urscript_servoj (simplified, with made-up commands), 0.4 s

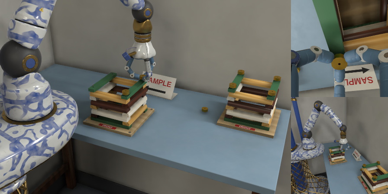R joints 5 26 -13 112 8 43 -82, 467 -114 947, 0 0 -100, 51 86 0, 19, tips 0 -18 131, 16 8 131, -14 9 131. Torso joints 563. Base. Camera -430 -826 1463, 70 55 -46, 61 -79 0
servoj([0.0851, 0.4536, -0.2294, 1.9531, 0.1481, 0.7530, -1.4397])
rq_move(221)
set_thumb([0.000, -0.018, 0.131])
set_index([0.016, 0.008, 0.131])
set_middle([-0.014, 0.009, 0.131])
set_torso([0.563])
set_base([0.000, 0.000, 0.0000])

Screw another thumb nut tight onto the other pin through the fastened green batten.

servoj([-0.1041, 0.4837, -0.4632, 1.9571, 0.3074, 0.7675, -0.6065])
rq_move(248)
set_thumb([0.000, -0.014, 0.128])
set_index([0.009, 0.004, 0.127])
set_middle([-0.008, 0.005, 0.128])
set_base([0.000, 0.000, -0.0003])
